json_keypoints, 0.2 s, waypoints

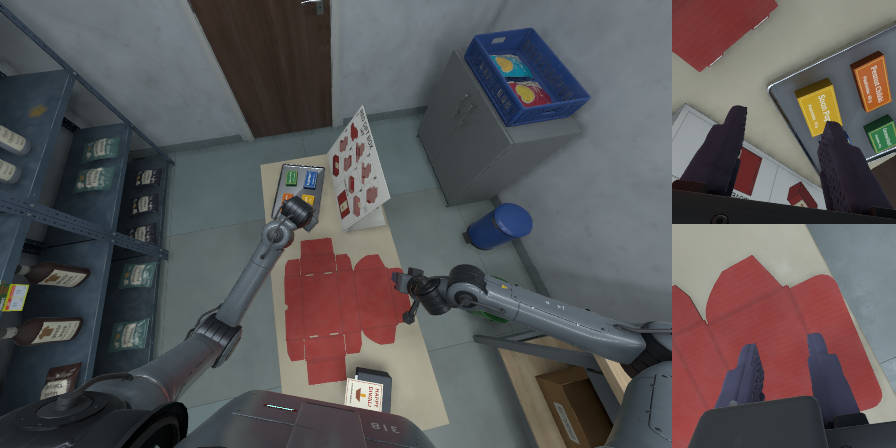R 349 -190 165, 31 13 -94, 1 -99 -14, 35. L 500 161 174, 28 8 -96, 51 83 21, 54. Base. Head 9 69. Camera 215 8 918, 36 5 -93, 15 -99 0
{"right": {"points": [311.1, -205.3, 277.6, 348.5, -162.1, 168.5, 348.9, -217.0, 161.0]}, "left": {"points": [466.6, 151.9, 288.8, 519.0, 191.8, 181.9, 481.4, 130.1, 166.0]}, "base": [0.0, 0.0, 0.000], "head": [0.150, 1.200]}

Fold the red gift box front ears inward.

{"right": {"points": [264.2, -174.7, 270.7, 307.5, -134.5, 164.0, 308.6, -177.9, 157.2]}, "left": {"points": [451.4, 155.1, 280.9, 509.4, 181.7, 176.9, 479.9, 152.1, 162.3]}, "base": [0.1, 0.0, 0.000], "head": [0.149, 1.200]}
